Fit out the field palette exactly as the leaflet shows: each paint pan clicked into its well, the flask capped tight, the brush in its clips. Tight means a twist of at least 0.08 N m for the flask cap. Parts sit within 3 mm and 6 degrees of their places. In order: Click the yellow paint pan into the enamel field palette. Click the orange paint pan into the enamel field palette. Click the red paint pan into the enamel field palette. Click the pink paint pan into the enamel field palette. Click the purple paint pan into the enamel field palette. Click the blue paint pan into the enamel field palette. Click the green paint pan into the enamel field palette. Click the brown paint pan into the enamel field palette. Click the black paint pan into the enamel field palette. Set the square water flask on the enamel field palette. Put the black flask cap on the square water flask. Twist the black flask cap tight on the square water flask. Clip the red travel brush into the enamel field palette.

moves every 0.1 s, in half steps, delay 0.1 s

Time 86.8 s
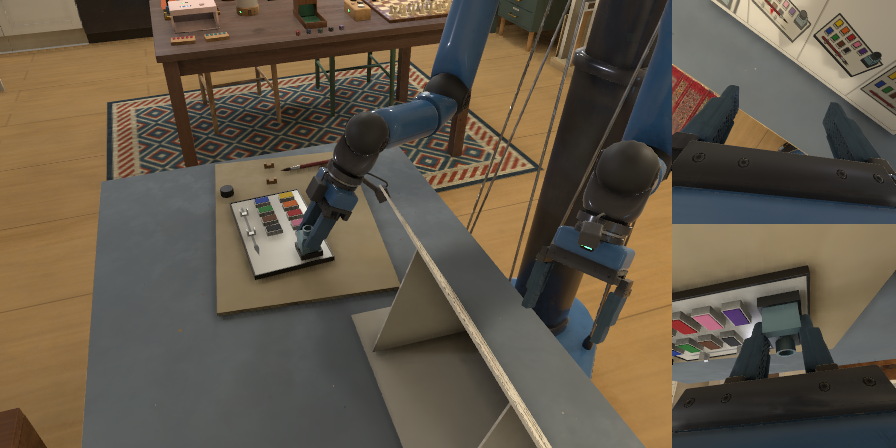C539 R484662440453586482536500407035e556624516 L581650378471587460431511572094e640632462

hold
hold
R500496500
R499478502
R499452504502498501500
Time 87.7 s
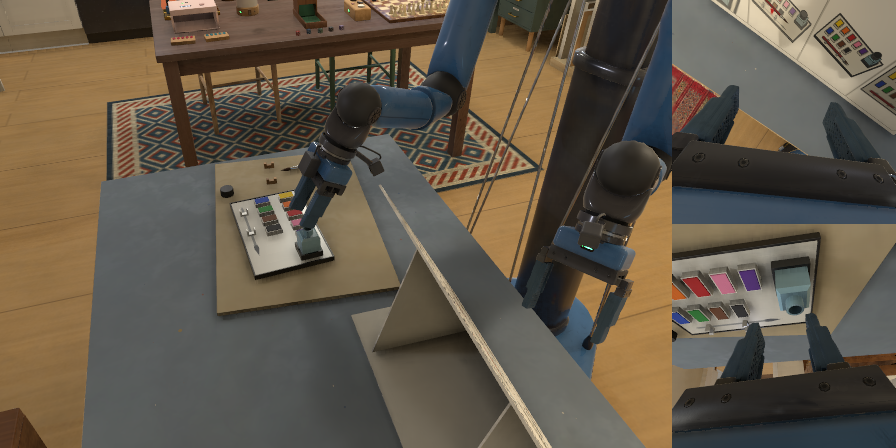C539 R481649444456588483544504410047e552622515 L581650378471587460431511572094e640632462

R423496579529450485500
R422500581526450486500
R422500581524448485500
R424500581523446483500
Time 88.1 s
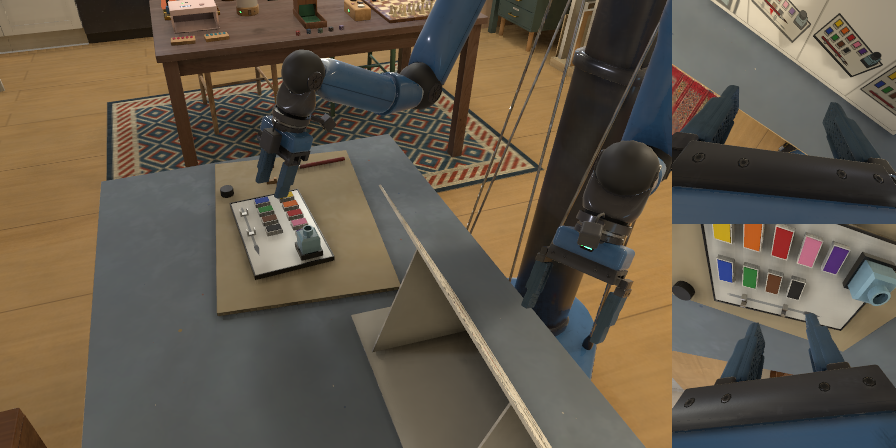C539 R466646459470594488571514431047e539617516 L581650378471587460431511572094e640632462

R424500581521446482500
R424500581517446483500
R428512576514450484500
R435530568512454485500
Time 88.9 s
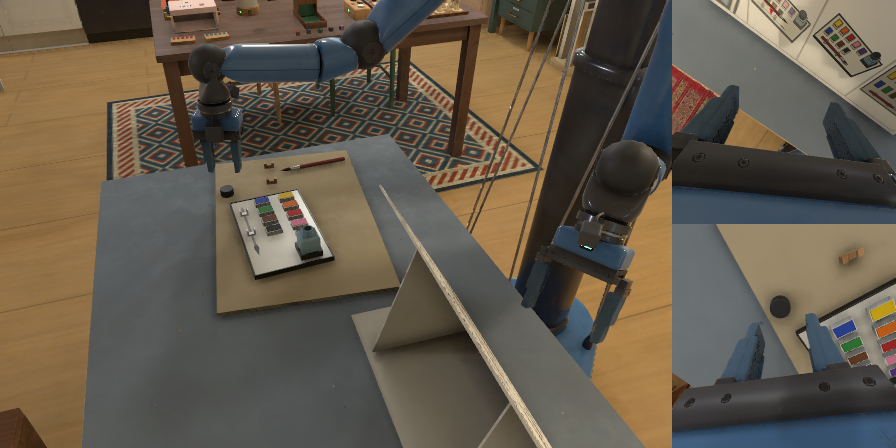C539 R436657492500600500600500500047e511597521 L581650379471587460431511572094e640632462

R500528500
hold
hold
hold
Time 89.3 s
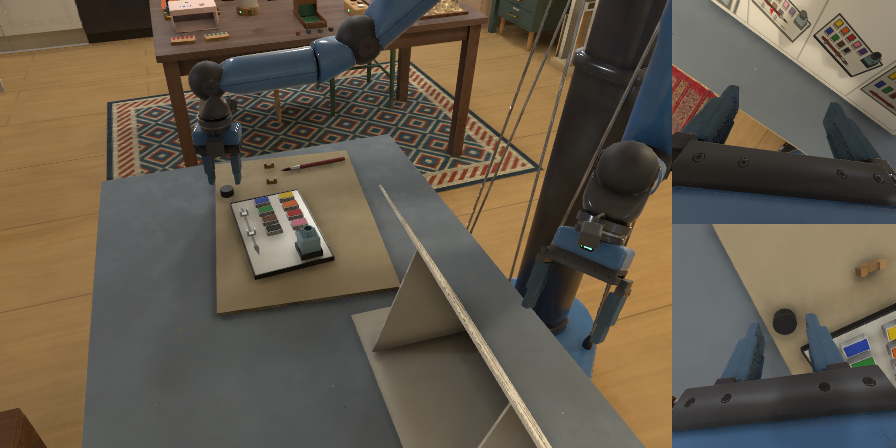C539 R435664492500600500600500502047e509595521 L581650378471587460431511572094e640632462

R501518496500498500496
R500536494
R499534496
R501522498
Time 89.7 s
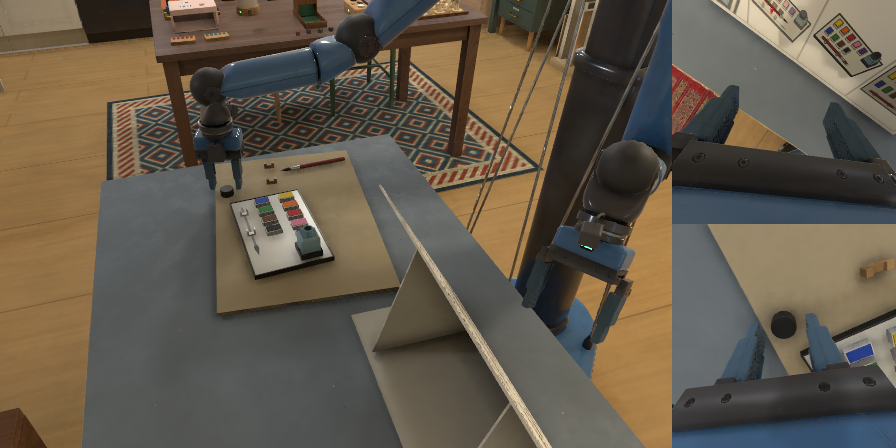C539 R435668492500600500600500503047e508594520 L581650379471587460431511572094e640632462

R500512500
R500502500
hold
hold
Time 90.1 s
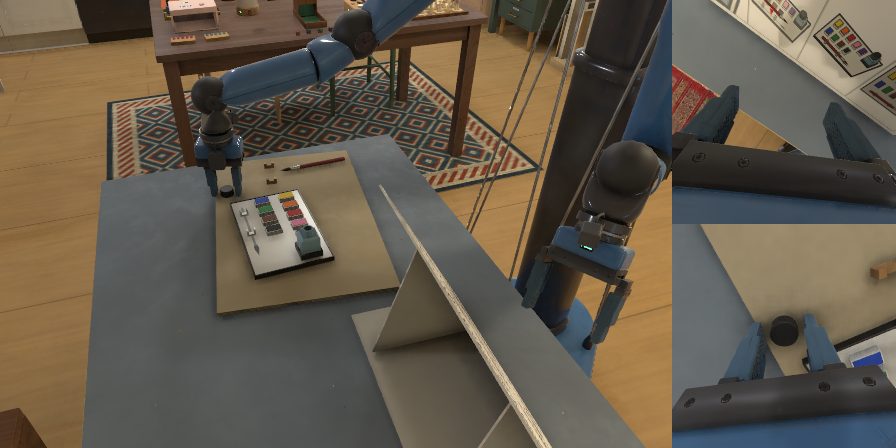C539 R435671491500600500600500502043e507592520 L581650378471587460431511572094e640632462

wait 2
R500500500500500500460
R500500500500500500460
R500498500500500500460
R500498500500500500460
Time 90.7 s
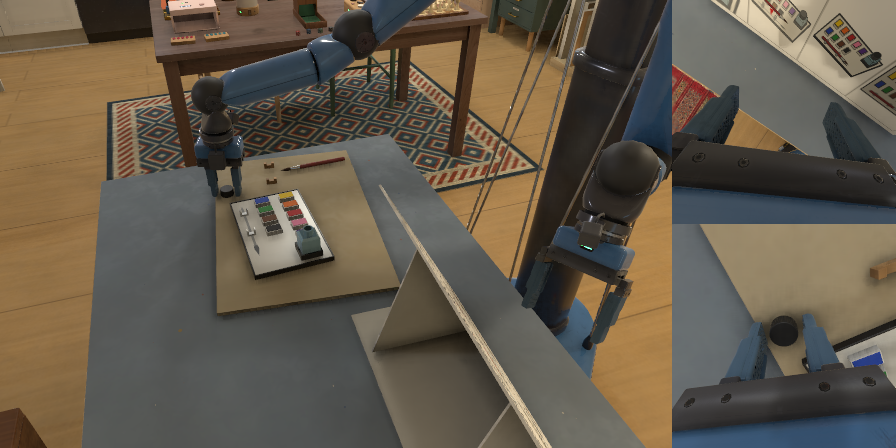C539 R435671491500600500600500502033e507592520 L581650378471587460431511572094e640632462

hold
hold
R503484499
R506458494500494500500
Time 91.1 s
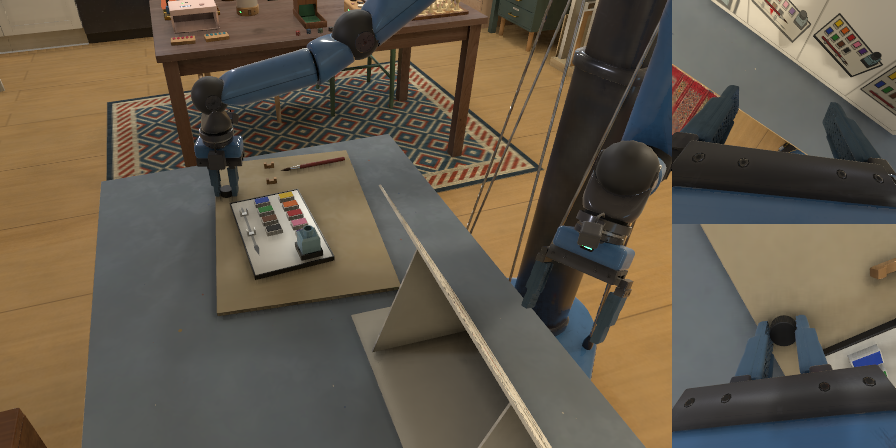C539 R435671491500600500600500502027e507592519 L581650378471587460431511572094e640632462

R523448476500476500500
R551458452500452500500
R568468433501436498500
R572474428501430498500
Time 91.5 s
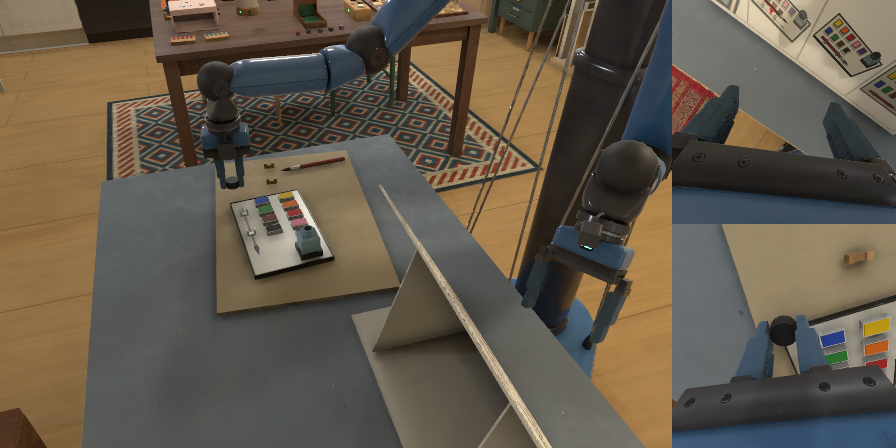C539 R443661484499600500596501528027e514600519 L581650379471587459431511572094e640632462

R572478428501428498500
R572480428501430498500
R570476427500430500500
R570476429498430499500
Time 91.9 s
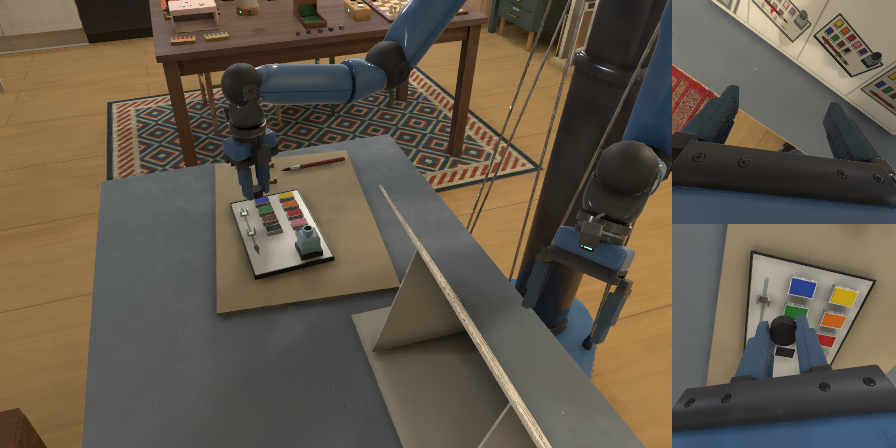C539 R457656469500600501572500569027e524606512 L581650378471587460431511572094e640632462

R572478430499430497500
R572478430501430498500
R570476429500430500500
R569476431500432500500
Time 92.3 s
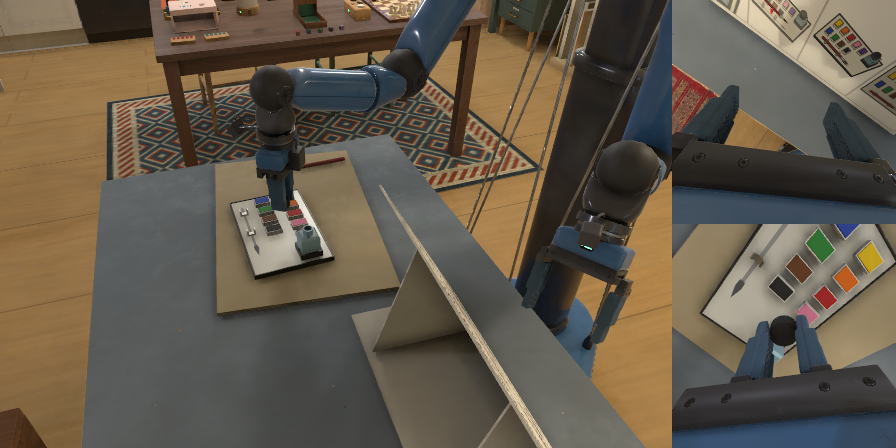C539 R474650452500600500519500598027e531607506 L581650378471587460431511572094e640632462

R556486444500444500500
R536504464500464500500
R519512481499480497500
R506508494
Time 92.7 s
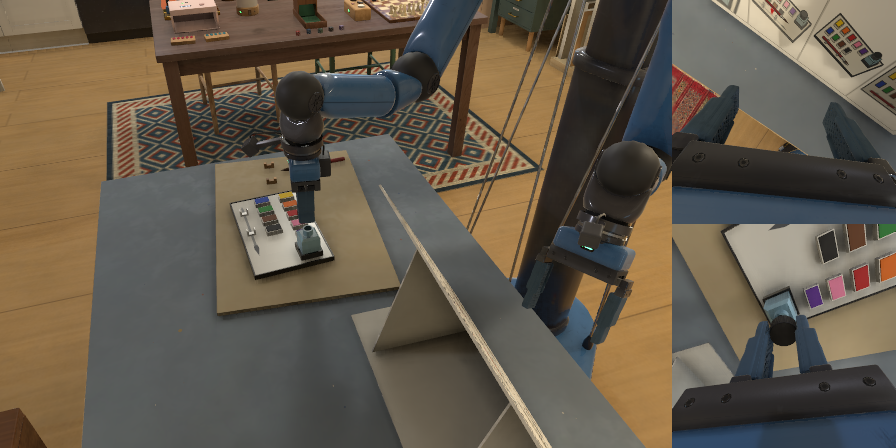C539 R485649441500600501482499598027e536607500 L581650378471587460431511572094e640632462

hold
hold
hold
R500510500
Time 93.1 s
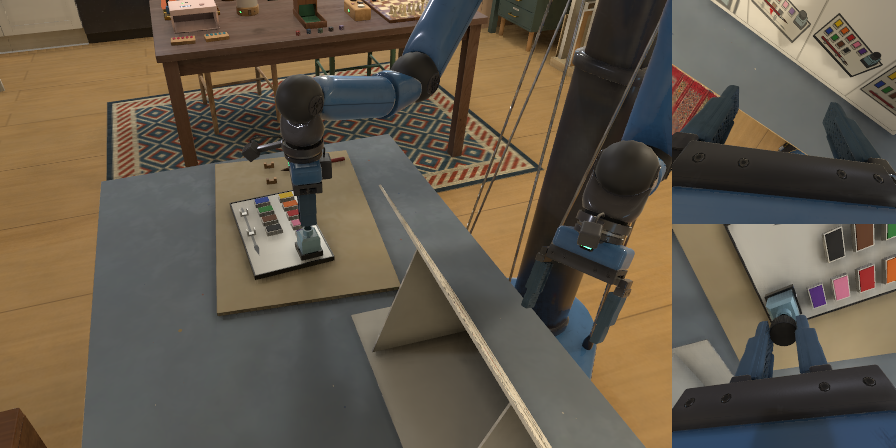C539 R485650440501600500481500598027e536607500 L581650379471587460431511572094e640632462

R499522502
R499522502
R500516500
R500514500
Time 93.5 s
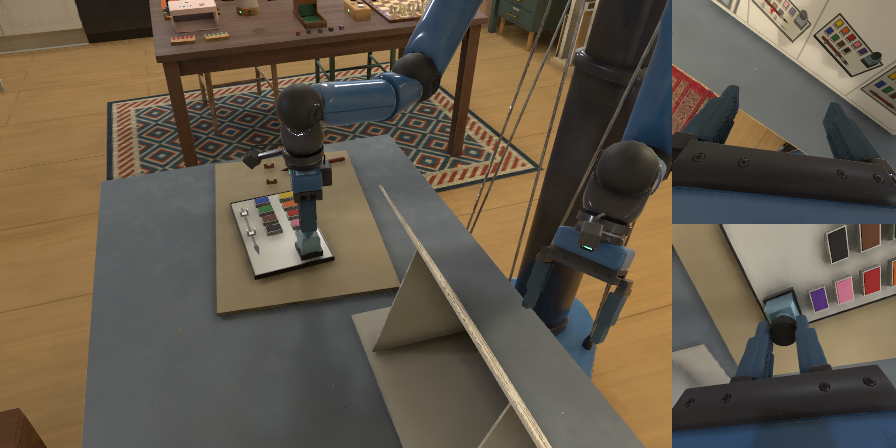C539 R485654440501600500481500598027e537607500 L581650378471587460431511572094e640632462

R502512501
R502510501
R500508500
hold
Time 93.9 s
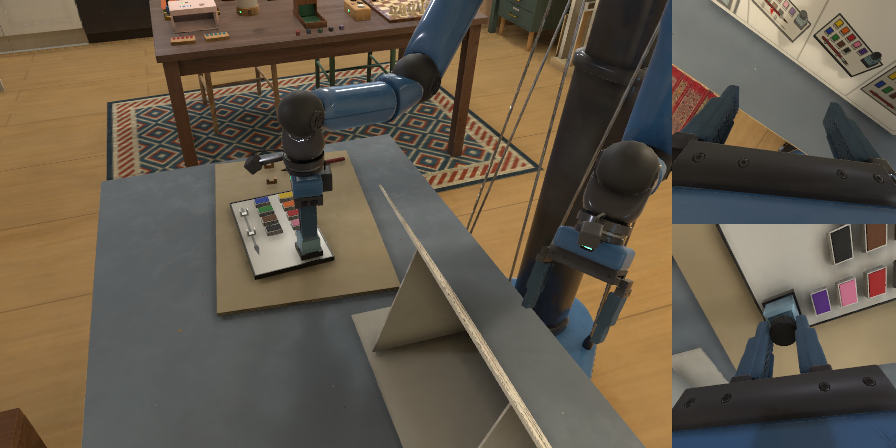C539 R485656440500600500481500598027e537608500 L581650378471587460431511572094e640632462

hold
hold
R500504500500544500500
R500504500500588500500
R500504500500602500500
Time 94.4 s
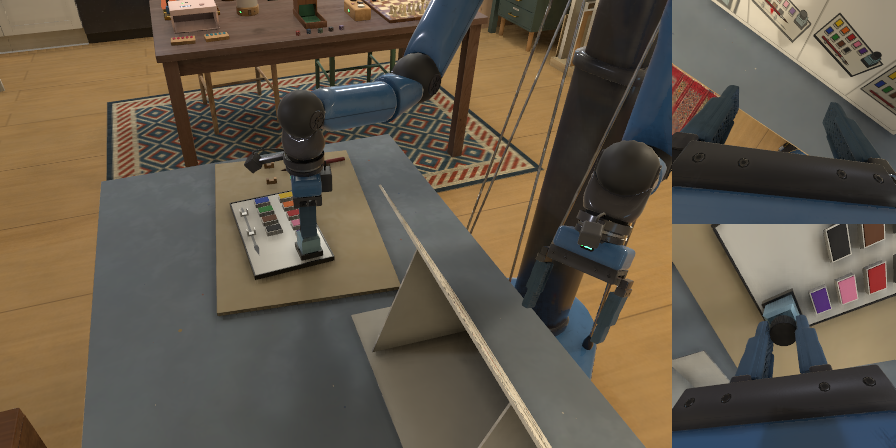C539 R485656440500600500494500600027e537608500 L581650379471587460431511572094e640632462

R500504500500604500500
R500504500500604500500
R500504500500604500500
R500504500500604500500
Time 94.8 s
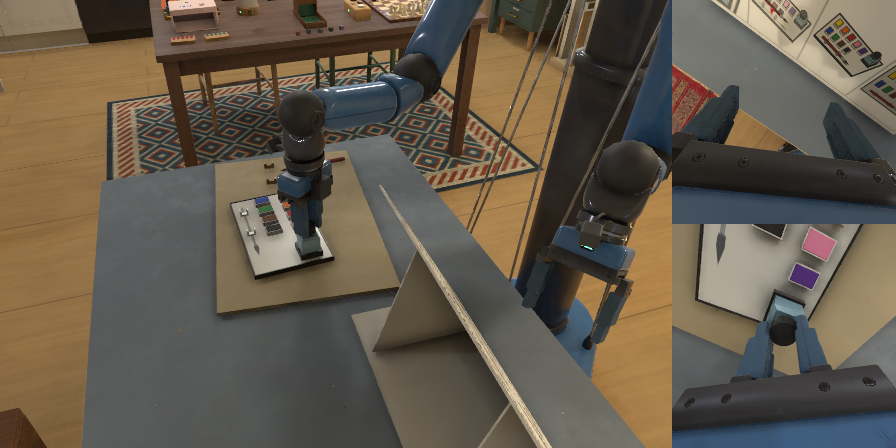C539 R485656440500600500559500581027e537608500 L581650379471587460431511572094e640632462

R500504500500604500500
R500504500500604500500
R500504500501604498500
R500504500501604498500
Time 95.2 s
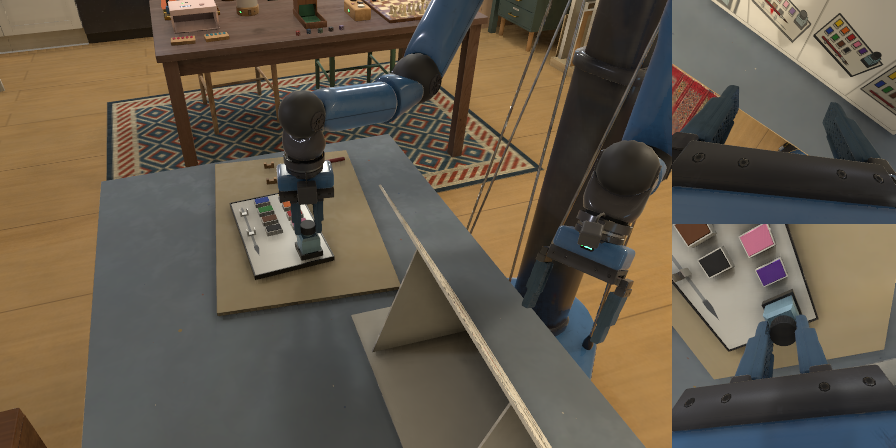C539 R485656440500600500600500505027e537608500 L581650379471587460431511572094e640632462

R500504500500604500500
R500504500500604500500
R500504500500604500500
R499504502500604500500
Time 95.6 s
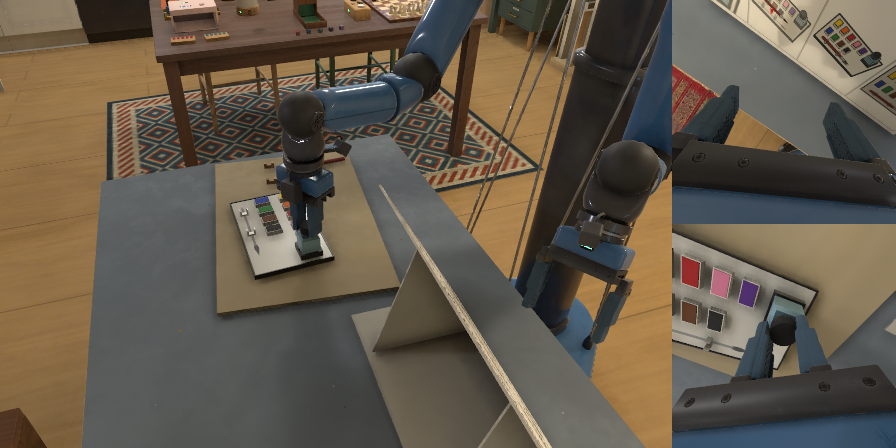C539 R485656440500600500574500433027e537607500 L581650379471587460431511572094e640632462

R499504502500604500500
R500504500500604500500
R500504500500606500500
R500504500498606499500
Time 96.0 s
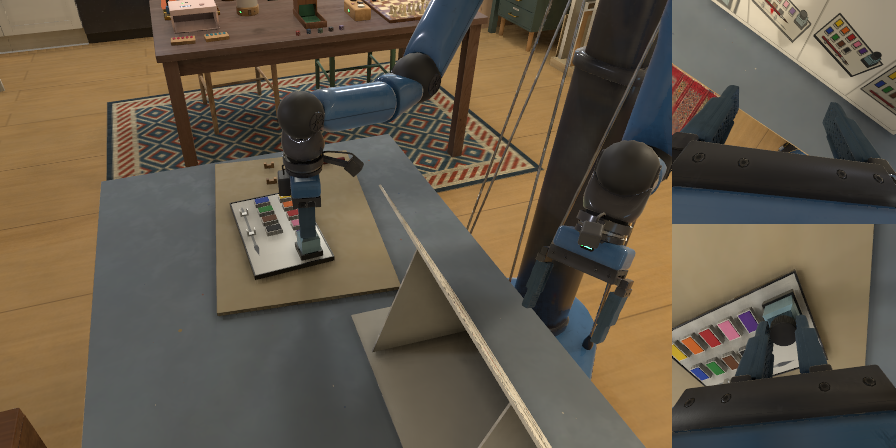C539 R485656440500600500504500400027e537607500 L581650379471587460431511572094e640632462

R500504500498604499500
R502504501500604500500
R502504501500596500500
R500504500500560500500
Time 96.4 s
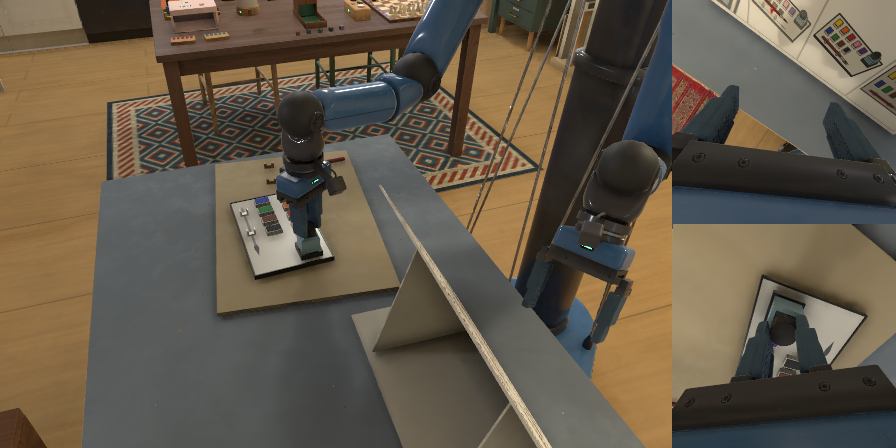C539 R485657440500600500431500428027e537608500 L581650379471587459431511572094e640632462

hold
R500504500500504500500
hold
R500500500500500500500
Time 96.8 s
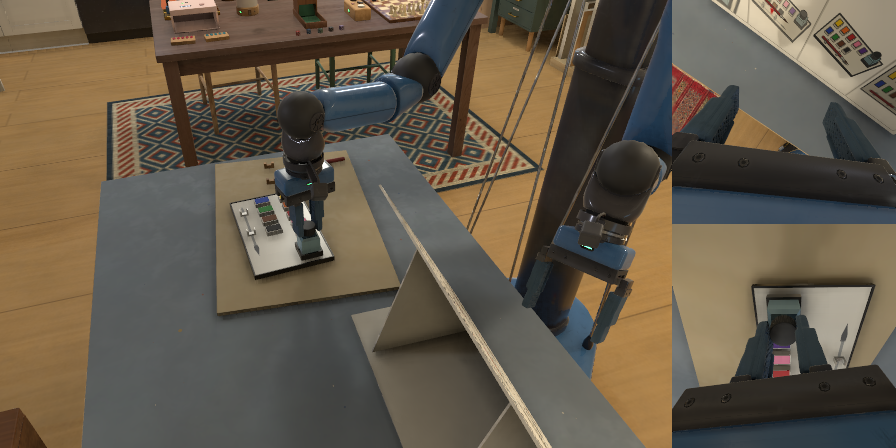C539 R485657440500600500414500448027e537607500 L581650379471587459431511572094e640632462

hold
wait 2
R500500500500500500510
hold
hold
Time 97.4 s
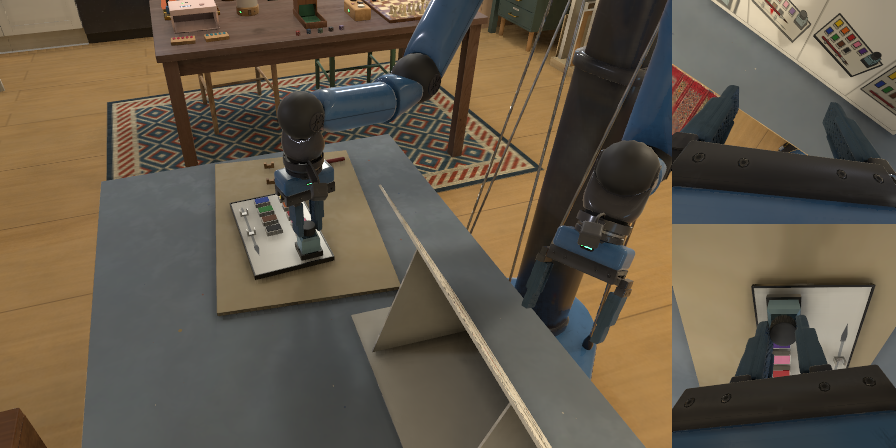C539 R485657440500600500415500448027e537608500 L581650378471587460431511572094e640632462

hold
R500500500500498500500
R500500500500466500500
R500498500500424500500
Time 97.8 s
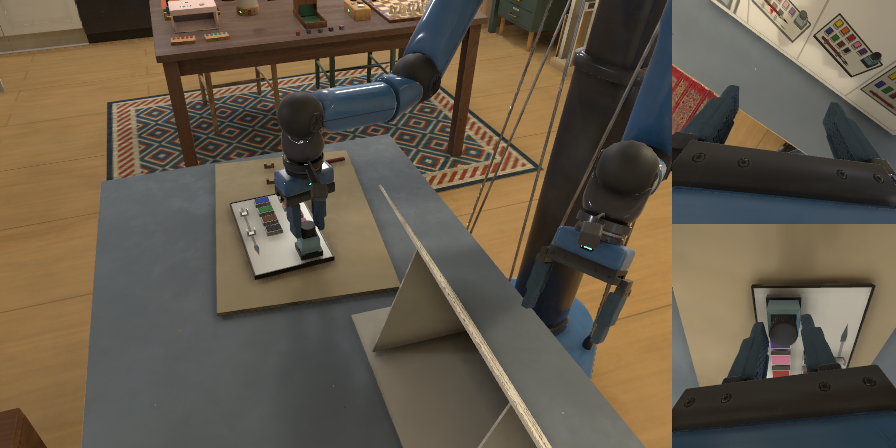C539 R485657440500600500415500448037e537608500 L581650378471587460431511572094e640632462

R500498500500402500500
R500498500500398500500
R500500500500398500500
R500500500500400500500
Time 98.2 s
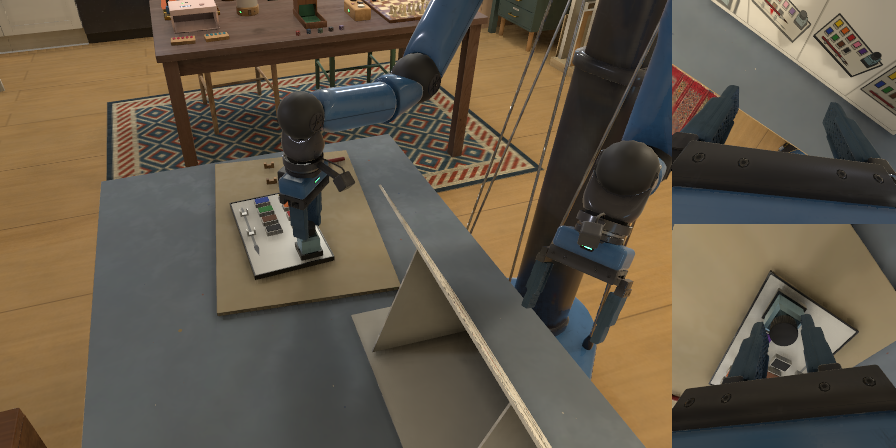C539 R485656440500600500466500406037e537608500 L581650378471587460431511572094e640632462

R500500500500398500500
R500500500500398500500
R500500500500398500500
R503498499500398500500
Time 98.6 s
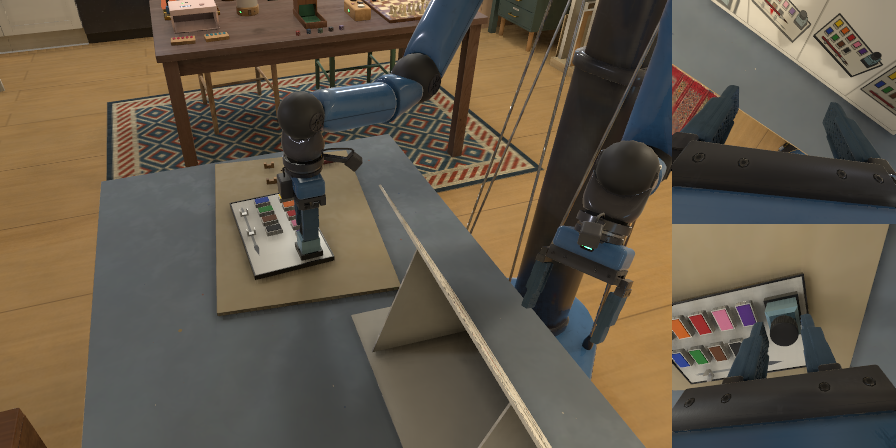C539 R485657440500600500543500410037e537608500 L581650378471587460431511572094e640632462

R503498499500398500500
R500500500500398500500
R500500500500400500500
R502498501500400500500
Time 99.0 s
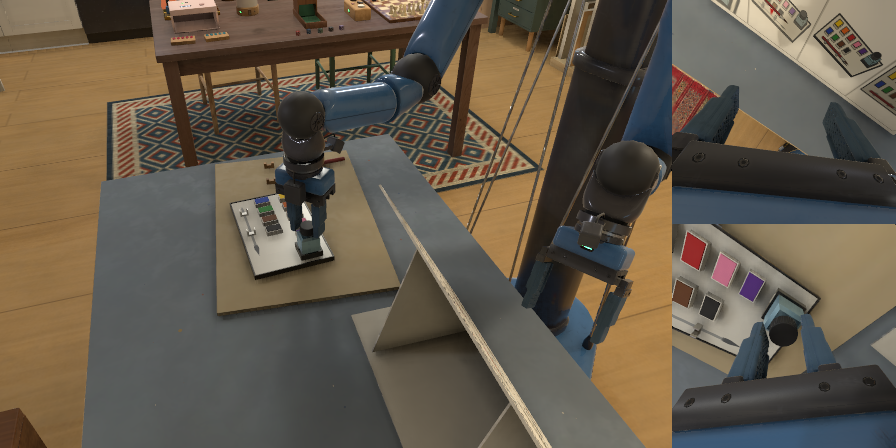C539 R485657440500600500594500467037e537608500 L581650378471587460431511572094e640632462

R502498501502398501500
R500500500502398501500
R500500500500398500500
R502500501500398500500
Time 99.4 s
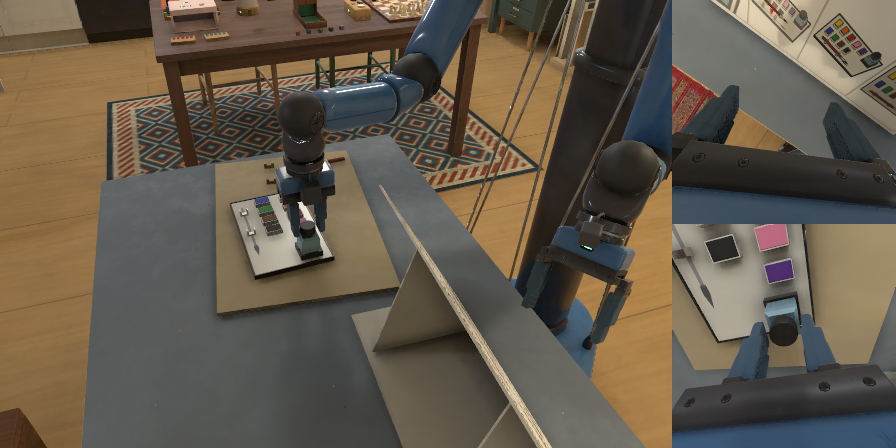C539 R485657440500600500594500534037e537607500 L581650378471587460431511572094e640632462

R501500503500398500500
R499500502500398500500
R500500500500398500500
R500498500500402500500
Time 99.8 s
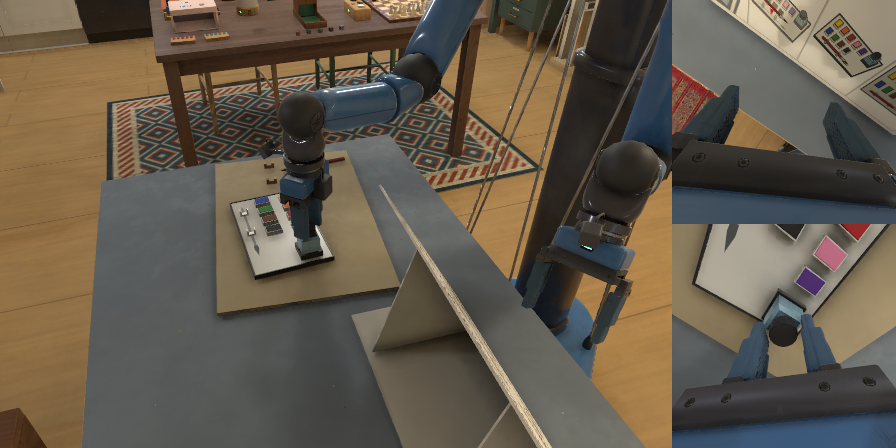C539 R485657440500600500534500594037e537608500 L581650378471587460431511572094e640632462

R500498500500434500500
R500500500500474500500
hold
hold
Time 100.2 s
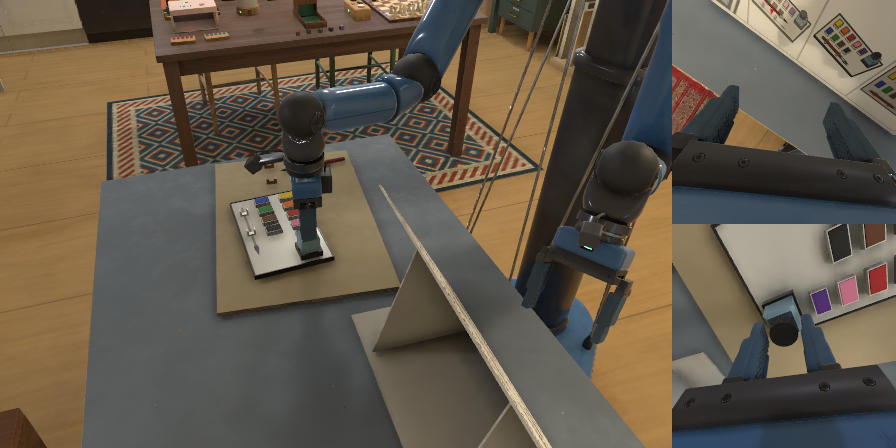C539 R485657440500600500485500599037e537608500 L581650378471587460431511572094e640632462

R502498501500502500462
hold
R500500500
hold
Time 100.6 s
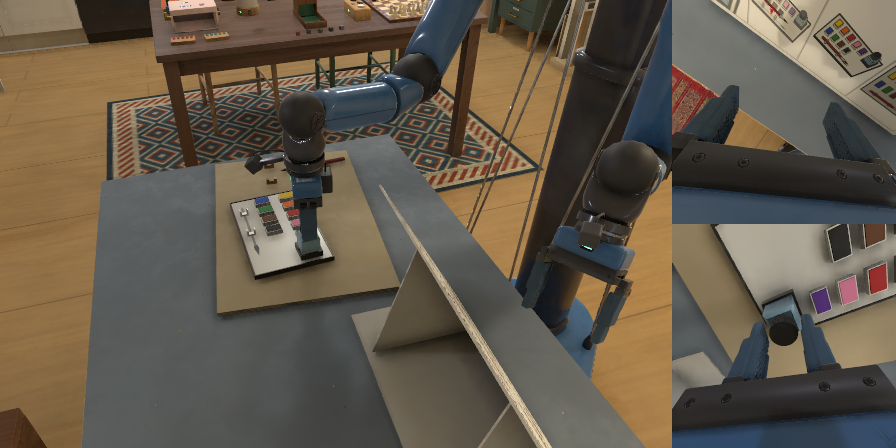C539 R485656440500600500485500599037e537608500 L581650378471587460431511572094e640632462

hold
hold
R499500502500502500500
R500502500500534500500
R500504500500578500500
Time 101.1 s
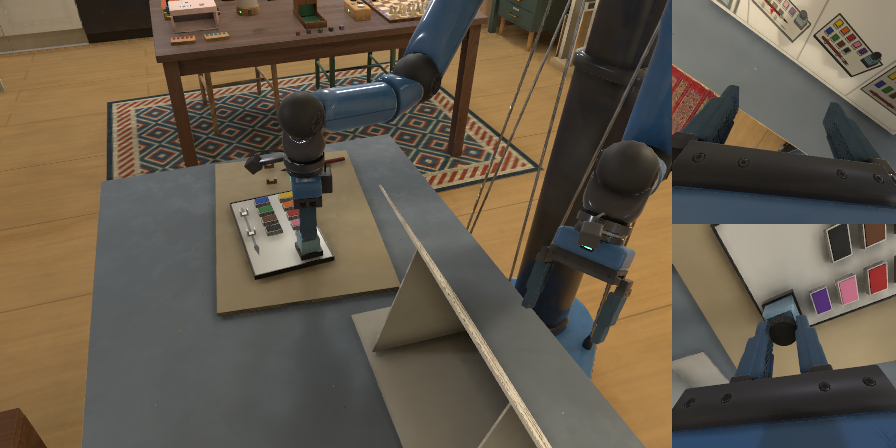C539 R485657440500600500485500599028e537608500 L581650378471587460431511572094e640632462

R500504500500598500500
R500506500500602500500
R500506500500604500500
R500504500500604500500
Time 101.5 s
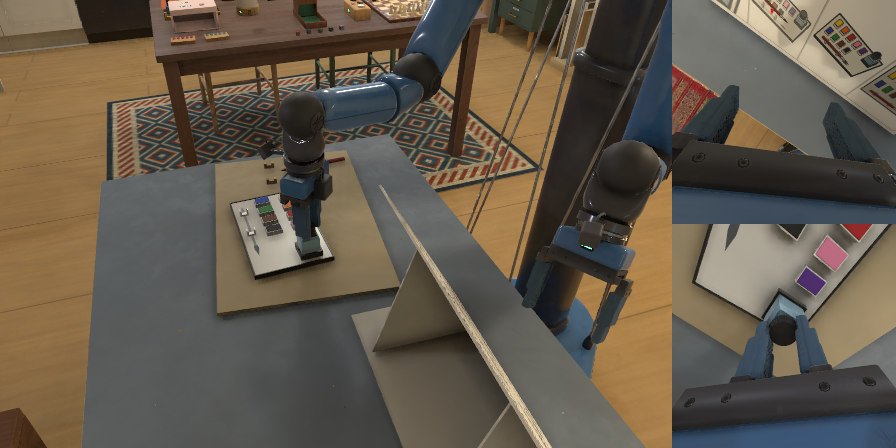C539 R485657440500600500550500586028e537607500 L581650379471587460431511572094e640632462

R500506500500604500500
R500506500500604500500
R499506502500604500500
R499506502500602500500
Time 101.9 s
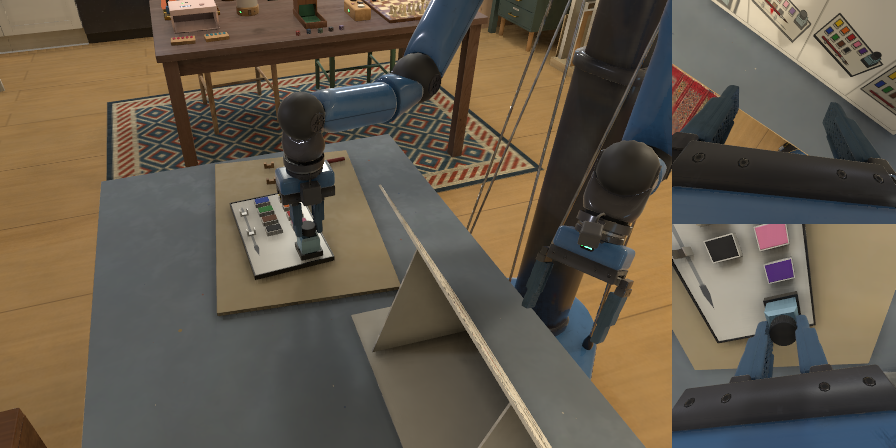C539 R485657440500600500597500524028e537607500 L581650379471587460431511572094e640632462

R499506502500604500500
R499506502500604500500
R499506502500604500500
R499506502501604498500
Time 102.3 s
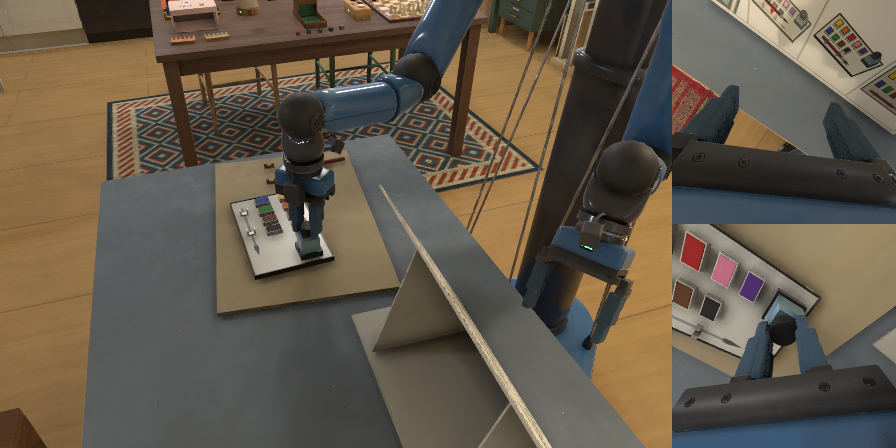C539 R485657440500600500585500448028e537608500 L581650378471587460431511572094e640632462

R502506501501602498500
R502506501500604500500
R501506503500604500500
R501506503500604500500
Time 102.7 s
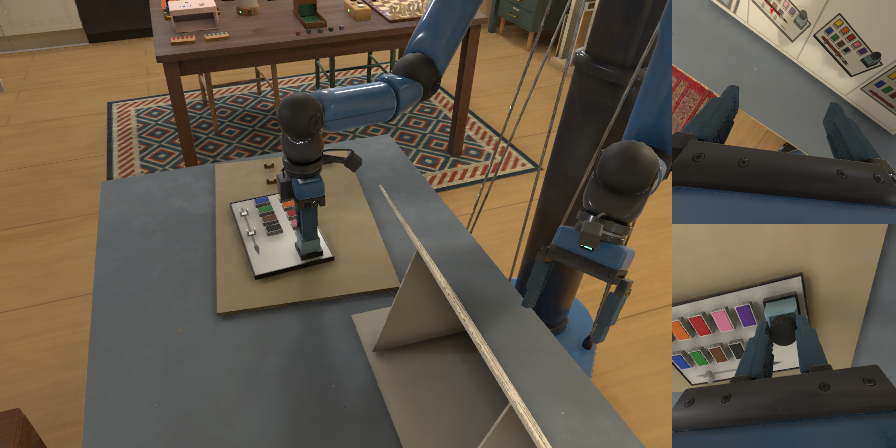C539 R485657440500600500533500405028e537607500 L581650379471587460431511572094e640632462

R502506501500604500500
R502506501501604498500
R502506501501604498500
R502506501500600500500
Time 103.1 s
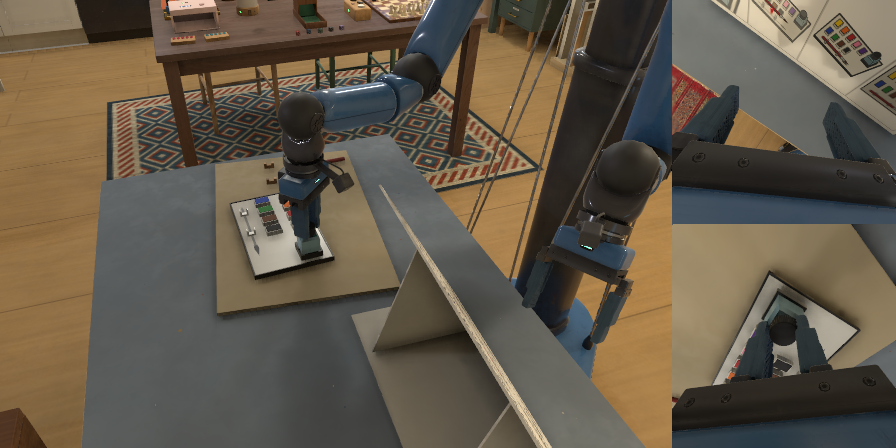C539 R485657440500600500446500416028e537608500 L581650379471587459431511572094e640632462

R502506501500566500500
R502504501500526500500
hold
hold
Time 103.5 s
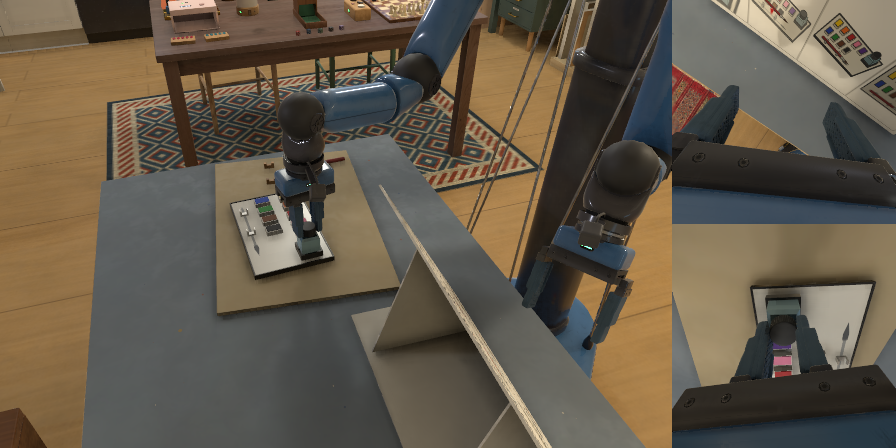C539 R485657441500600500413500451028e537608500 L581650379471587460431511572094e640632462

R500500500
hold
hold
hold
R500500500500500500510
R500500500500500500509
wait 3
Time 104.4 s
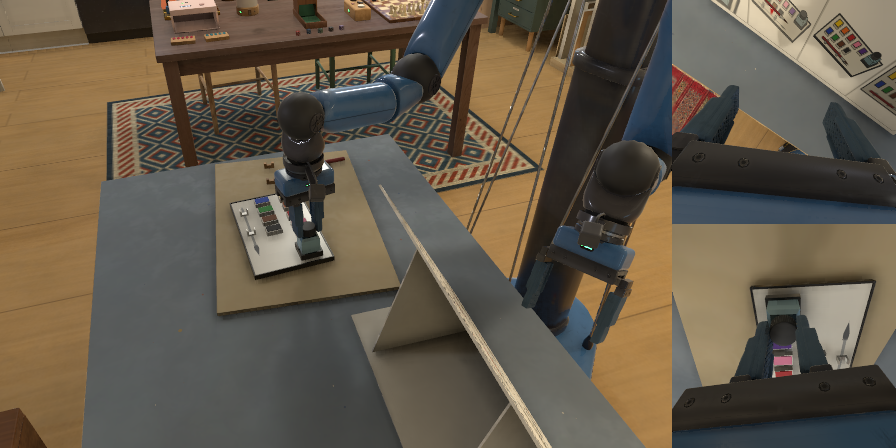C539 R485657441500600500412500452031e537608500 L581650378471587460431511572094e640632462

hold
R500500500500490500500
R500500500500454500500
R500500500500418500500
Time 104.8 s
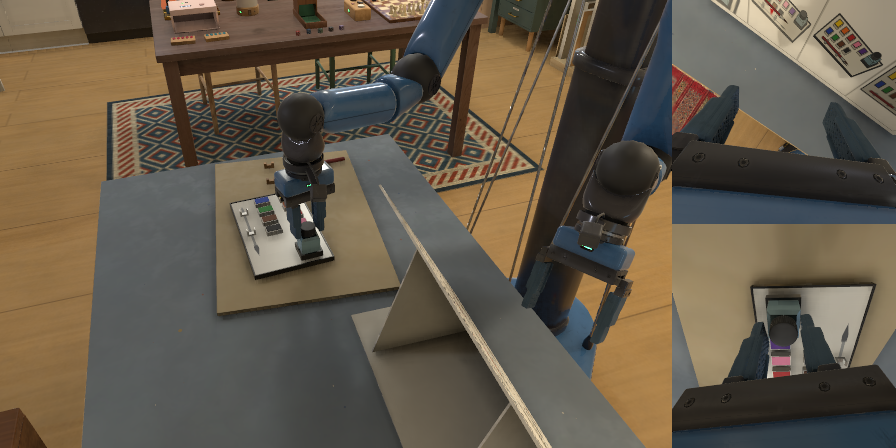C539 R485657441500600500417500445037e537608500 L581650378471587460431511572094e640632462

R500498500500404500500
R501498498500402500500
R501500498500402500500
R500500500500402500500
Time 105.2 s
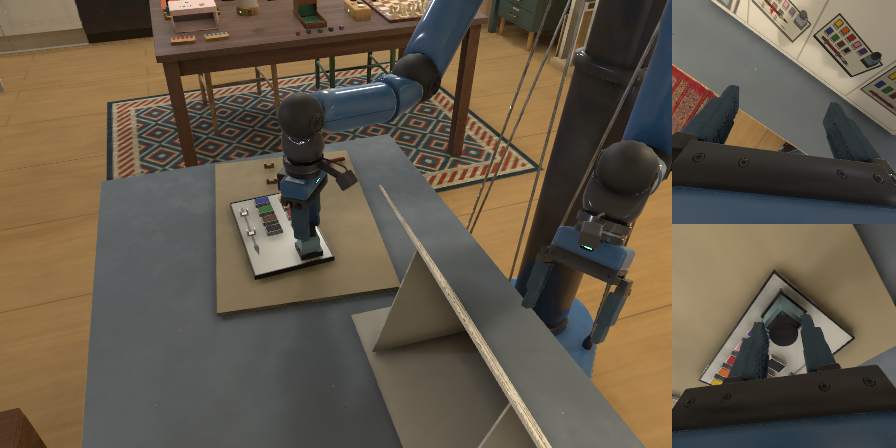C539 R485657440500600500475500403037e537608500 L581650378471587460431511572094e640632462

R500500500500402500500
R500500500500402500500
R502500501500402500500
R502498501500402500500
